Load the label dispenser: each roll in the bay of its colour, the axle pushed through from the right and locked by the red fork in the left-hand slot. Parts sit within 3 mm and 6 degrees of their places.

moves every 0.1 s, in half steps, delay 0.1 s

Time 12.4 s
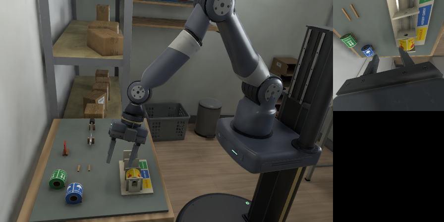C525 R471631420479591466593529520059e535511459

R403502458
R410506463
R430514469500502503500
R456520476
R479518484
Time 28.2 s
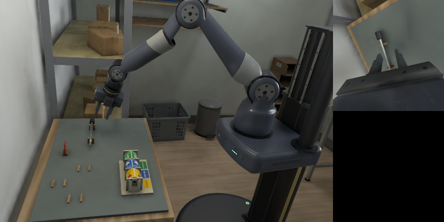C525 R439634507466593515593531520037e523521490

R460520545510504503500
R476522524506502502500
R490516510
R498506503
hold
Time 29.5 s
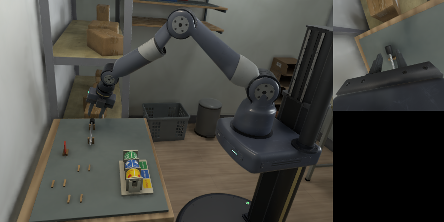C525 R431639516464591522593532520037e516531493

R498508503
R494522505
R488534509
R487538510
R488534509
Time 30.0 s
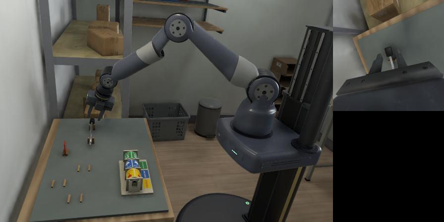C525 R430644517464591522593531520037e514535494

R492522507
R496512505
R499506502
hold
hold
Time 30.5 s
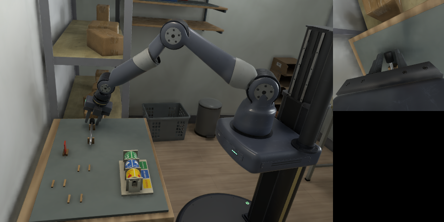C525 R427650518464591522593531520037e512541495

hold
R502498501499500502463
hold
hold
hold
hold
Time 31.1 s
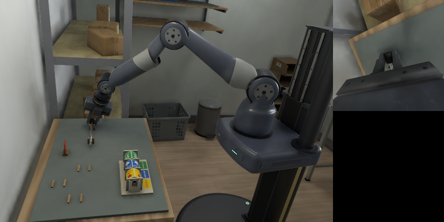C525 R427650518464591521593532520022e512541495

hold
R503488500
R503474500
R510460497
R521452496501500498500
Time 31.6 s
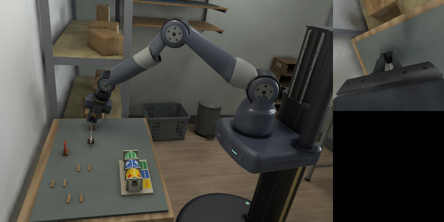C525 R428647518464591521592532520021e512539495

R545460491
R571482487500500497500
R589500483501500496500
R600506481501500496500
R604510477501502496500
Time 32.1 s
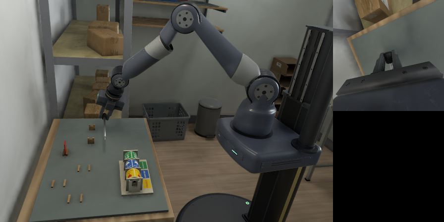C525 R444642515466591522593530521021e520526493

R598512475501502496500
R583514471501500496500
R563514471
R538510477
R518506486498500499500
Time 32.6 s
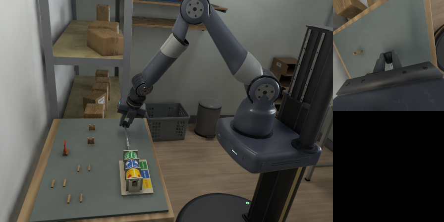C525 R466645508468592523594527520021e526518490

R508502493
hold
hold
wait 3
R502500501
hold
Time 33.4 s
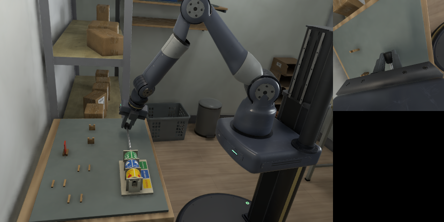C525 R467646507469592523594527520021e526517489

hold
hold
R503500487
R504502475500502500500
R506500472
R506498472
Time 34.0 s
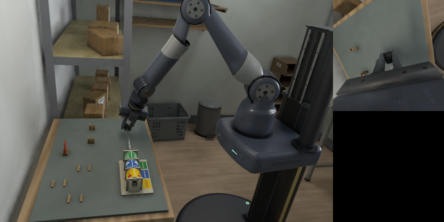C525 R467646504469592523594527519021e526517487

R509498466
R509500459
R512500451500500500500
R513498444
R512498441
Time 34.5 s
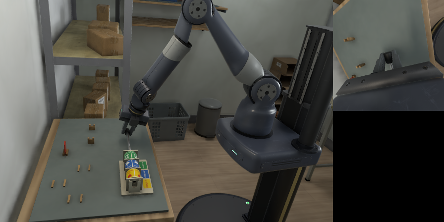C525 R470647494469592523594527519021e526517481

R512498441
R513498444
R514500443
R514500443
R514498443
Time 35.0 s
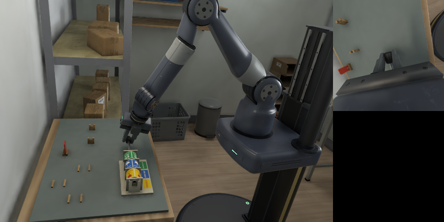C525 R473646478469592523594527519021e528516470

R513498444
R513500444
R511500453
R508500463
R506500476
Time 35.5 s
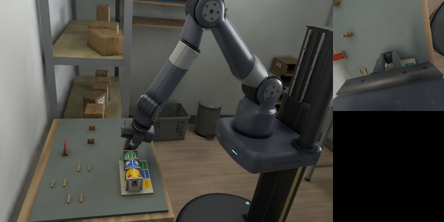C525 R476646462469592523594527519021e530516460

R505500486497500500500
hold
R502500497
R501500498
R502500501
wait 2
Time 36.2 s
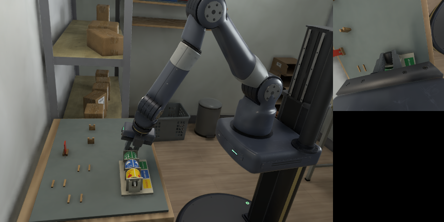C525 R477646459469592522594527519021e530516459

R502500501500500500515
hold
hold
hold
R502498501
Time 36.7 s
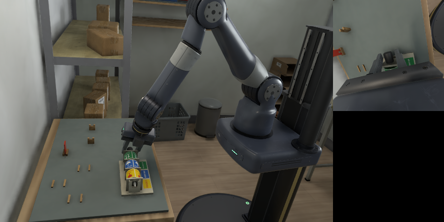C525 R477647459469592522594527519036e530516459

R503488500
R508472496
R513450493
R514430488499502502504
R507432491497506500500
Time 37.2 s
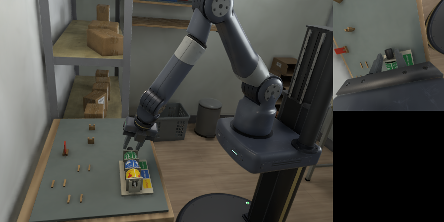C525 R479639458469592522594527519036e535512459

R496450495494512501500
R480472500489518501500
R468488503485524503500
R459496504484530505500
R455498506484532505500
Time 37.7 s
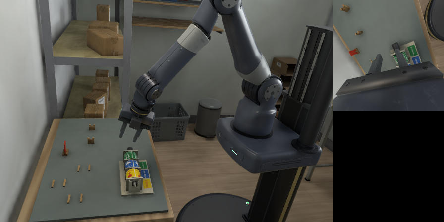C525 R474629457470594518595530501040e541506462

R455498506481532505500
R456498504481532505500
R454496505481532505500
R455496506482532504500
R455496506484532505500
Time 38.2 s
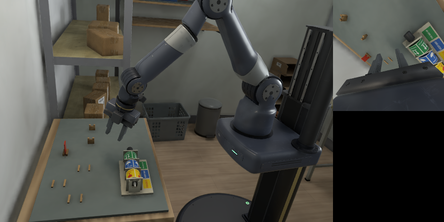C525 R461629458471595510589531466040e535510466

R455496506482532507500
R455496506481532505500
R454496505481532505500
R454496505481532505500
R456496504484532505500
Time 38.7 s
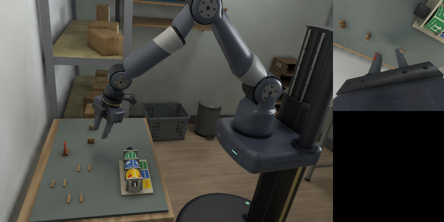C525 R449628459469595503573525436040e529514469

R455496506484532505500
R454496505481532505500
R455496506481532505500
R455496506482532507500
R455496506482532507500
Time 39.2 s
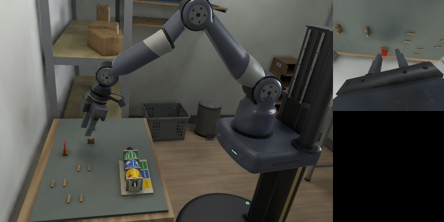C525 R436627460465594496549515414040e524520471

R454496505481532505500
R455504506482530504500
R459516504486526505500
R468528503490518503500
R477540500493510502500
